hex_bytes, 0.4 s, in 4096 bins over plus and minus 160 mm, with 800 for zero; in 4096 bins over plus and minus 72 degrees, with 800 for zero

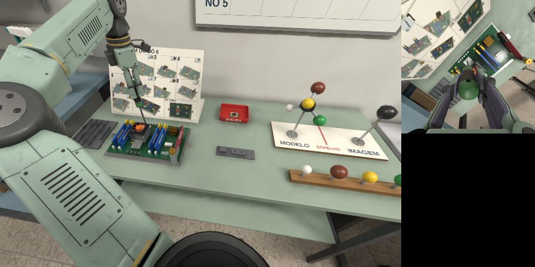R -230 325 528, 0 100 0, 57 0 -82, 31. Base. Head 9 46. Camera 529, 0 72 70, 100 0 0

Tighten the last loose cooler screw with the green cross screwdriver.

83A81C808803807245D19800800800800800
